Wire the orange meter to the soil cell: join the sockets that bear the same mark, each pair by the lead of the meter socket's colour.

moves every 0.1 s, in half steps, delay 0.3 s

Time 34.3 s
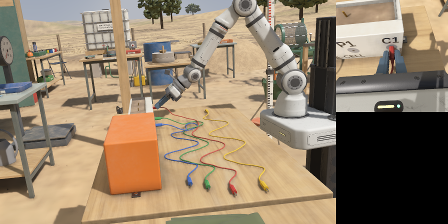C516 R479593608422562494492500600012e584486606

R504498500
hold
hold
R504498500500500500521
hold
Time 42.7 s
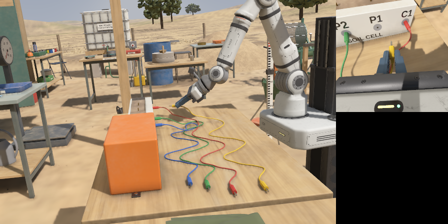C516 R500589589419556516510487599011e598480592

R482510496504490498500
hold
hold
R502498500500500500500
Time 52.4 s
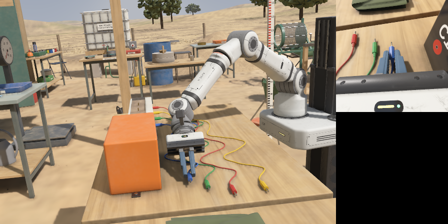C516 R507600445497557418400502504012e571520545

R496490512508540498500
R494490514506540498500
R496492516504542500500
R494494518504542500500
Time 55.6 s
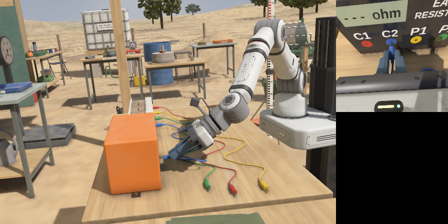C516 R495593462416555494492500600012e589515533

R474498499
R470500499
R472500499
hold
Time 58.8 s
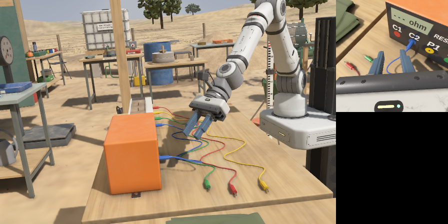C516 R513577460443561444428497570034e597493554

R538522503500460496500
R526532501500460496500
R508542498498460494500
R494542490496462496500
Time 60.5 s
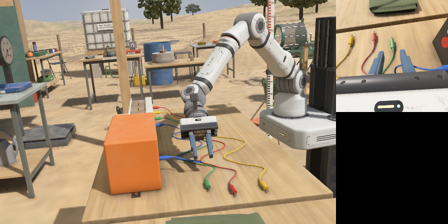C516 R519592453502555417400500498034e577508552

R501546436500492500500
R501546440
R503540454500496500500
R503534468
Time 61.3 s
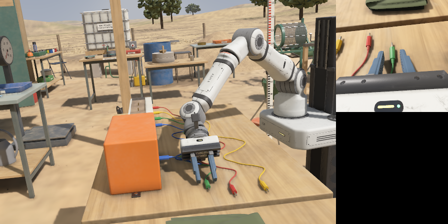C516 R519604438506555417400500493034e573522541

hold
R500506500500500500467
hold
hold
hold
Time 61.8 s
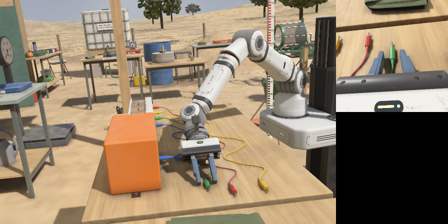C516 R519604438506555417400500493033e573522541

hold
hold
R504496500502502498500
R504480500
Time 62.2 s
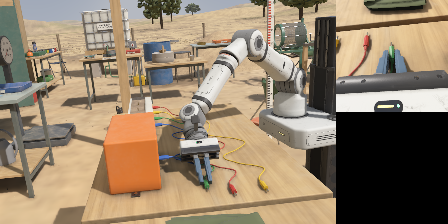C516 R519604438505555416400499493012e573522541

R500460504504512498500
R496446510506524498500
R494444520508536498500
R493450530508540498500
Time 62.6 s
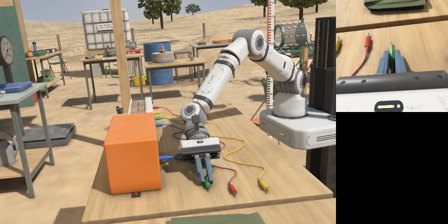C516 R519602438505555417400500494012e574519542

R493458542508540496500
R495466548508540496500
R495476554508540496500
R495482556508540496500
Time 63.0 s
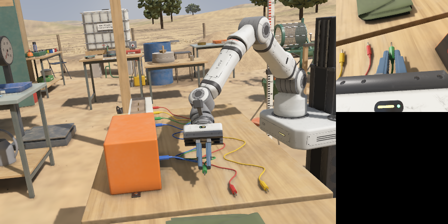C516 R518592443486559421402502518012e583507547

R495488560506540496500
R493490560506540498500
R493494562506540498500
R491494562504542500500
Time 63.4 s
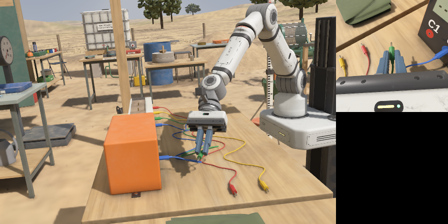C516 R516587453467564430411503545012e590498552

R491500566504542500500
R491504566504542502500
R489506564502540502500
R487508564502540504500
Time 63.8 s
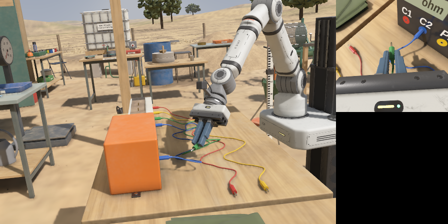C516 R515585465450566444427503568012e596492556

R485510564502540506500
R483512564502542506500
R477516560500540508500
R471518553500540510500
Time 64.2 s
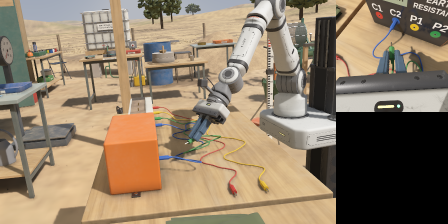C516 R512586478435565461448501586012e598490557

R465520543498538512500
R461520529498534512500
R464518515498528512500
R470514505498518508500
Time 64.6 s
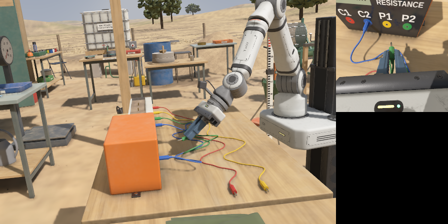C516 R507589490423561480474499597012e597492554

R482508502498510506500
hold
R498500500
hold
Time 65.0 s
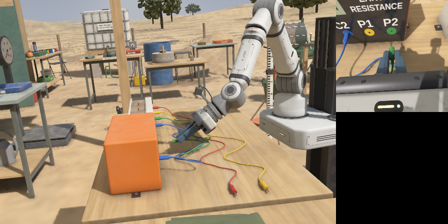C516 R501593493417556492491500600012e593497550

hold
R480500498
R460500495
R456500495
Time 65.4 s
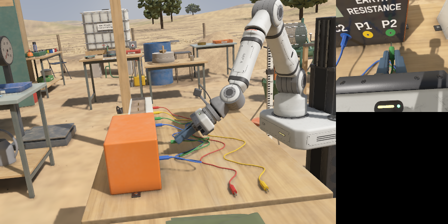C516 R500593493417555493492500600012e593498549

R468500497
R480498498
R480500498
R480500500
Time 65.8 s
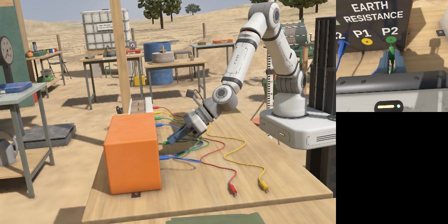C516 R493593492417555493492500600012e589500549

R478498498
R476500498
R474500497
R474500497
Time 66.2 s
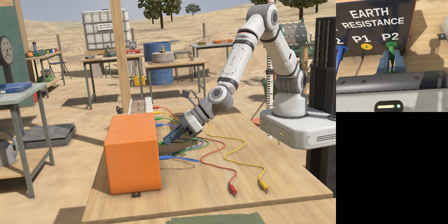C516 R490593492417555493492500600011e587502549

R478500498
R478500498
hold
hold
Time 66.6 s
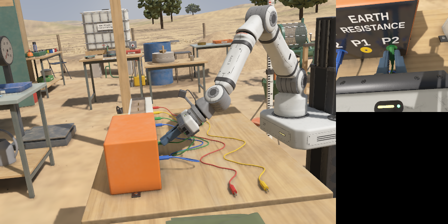C516 R488593492417556494492500600012e586503548

R492500500
R502500500
R504500500
hold
hold
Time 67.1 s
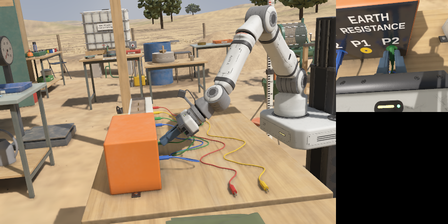C516 R488593492417556493492500600011e587502549

R504500500500500500522
hold
hold
hold
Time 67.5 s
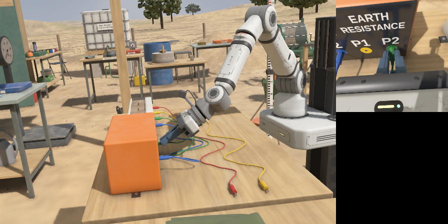C516 R488593492417555493492500600011e587502549

hold
hold
R506490500
R516474502
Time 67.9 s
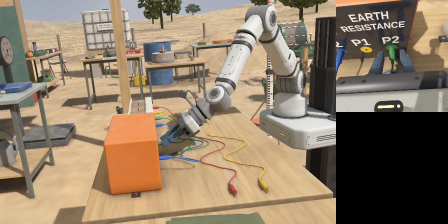C516 R488593492417555493492500600033e587502549

R530458501500492498500
R538450495502478492500
R542452487502466490500
R544456479502460490500
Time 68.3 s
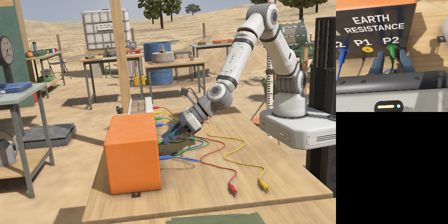C516 R491589492417555492490500599033e590499551

R547466469502460492500
R545472461502460494500
R543482455500460494500
R541488451500458494500
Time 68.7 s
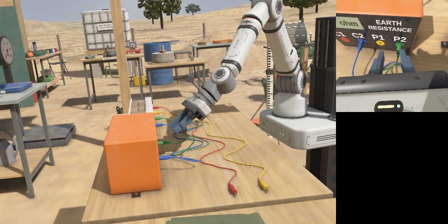C516 R500580488425560473465499594033e596490559

R541494447500458496500
R541498447500460496500
R541504447500460498500
R541506449500460498500
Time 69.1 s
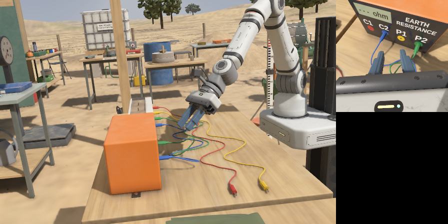C516 R508577478437563454441500581033e598488561

R541510449500458498500
R541514449498458498500
R539518451498460500500
R539522453496460500500
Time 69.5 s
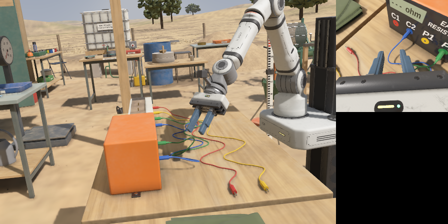C516 R517579468453564439421500561033e597489560

R539522453496460500500
R537524455494458500500
R535526453494460500500
R533528453492460500500
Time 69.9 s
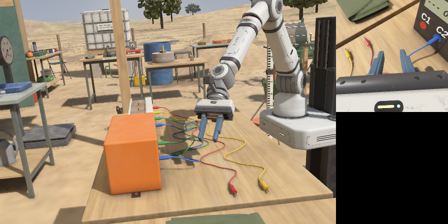C516 R525583458472563428407501537033e594493556

R531524453490462502500
R525522456490466502500
R517518464490472502500
R511516472492480502500
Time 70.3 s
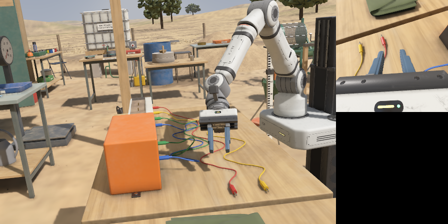C516 R531588448493559420401502510033e588500551

R504510482
R502504492498496502500
hold
hold
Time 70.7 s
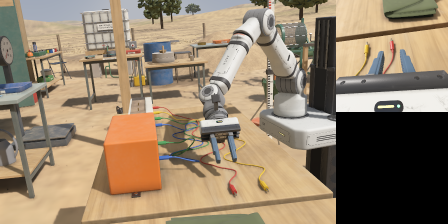C516 R534592442504555417400500495033e584506547

hold
R500512478500498500500
R503528458500496500500
R503546444500494498500
R503548448
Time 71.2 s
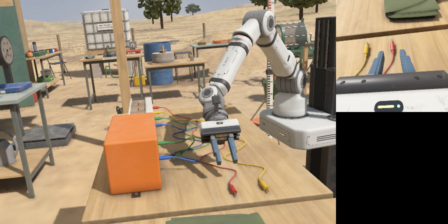C516 R534592442504555417400500495033e584507546

R501542460500498500500
R503532472
R502520484
R502514492
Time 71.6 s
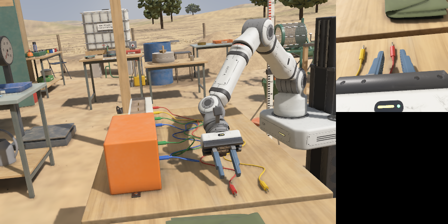C516 R534600432507555417400501491033e581517538

R500510498
hold
hold
R500506500500500500467
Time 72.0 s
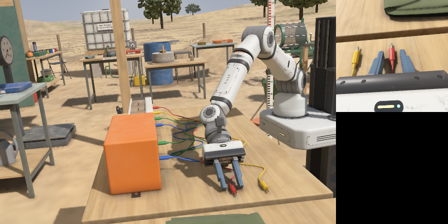C516 R535604429507555417400500491033e580520536

hold
hold
R506506500502498498500
hold
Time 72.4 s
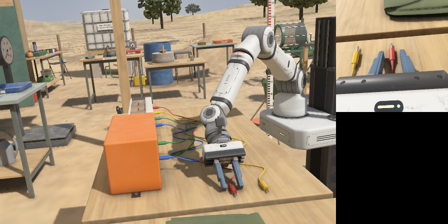C516 R534604429507554416400499491028e580520536

hold
R502498500502502498500
R502482500
R498466502504512500500
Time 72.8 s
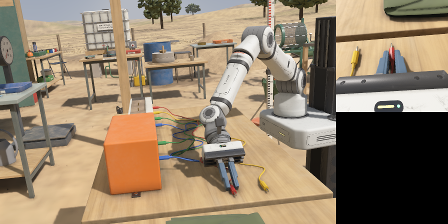C516 R534604429507554416400499491012e580520536

R494456504506524502500
R492456504506536502500
R490458506506540502500
R486460510506542502500
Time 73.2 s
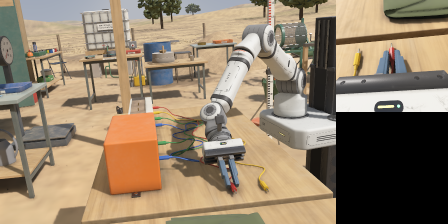C516 R534600429503556417400500496011e583515538

R482462512504542502500
R480466516504540502500
R478470522502540502500
R475474526502540502500
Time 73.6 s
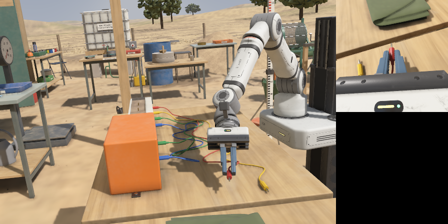C516 R532592430480559422403499523011e591507540

R471482527504542500500
R467488527504542500500
R465494529502542500500
R465500529502540502500
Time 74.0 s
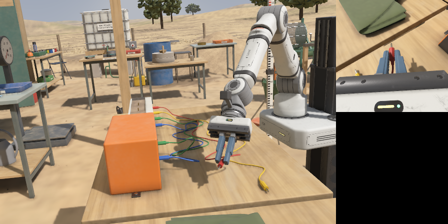C516 R527586435459560431413498549012e596502541

R463506527502540502500
R466512523502542502500
R466514521500542502500
R466514521498540502500
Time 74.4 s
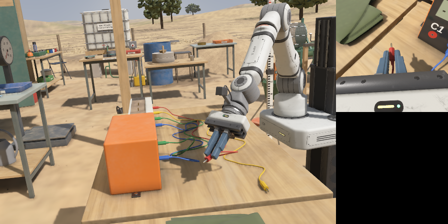C516 R520585441442560446430497572012e598503540

R464514519498540504500
R464514515498540504500
R466516511498542506500
R466516509496540506500
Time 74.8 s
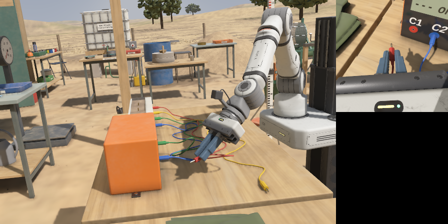C516 R513588445428560464453497588012e597508535

R470514505496536506500
R474510503494528504500
R480508502496520504500
R486506502498510502500
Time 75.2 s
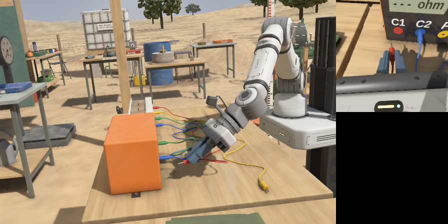C516 R506591447419557484479498598012e595517528

hold
hold
hold
hold
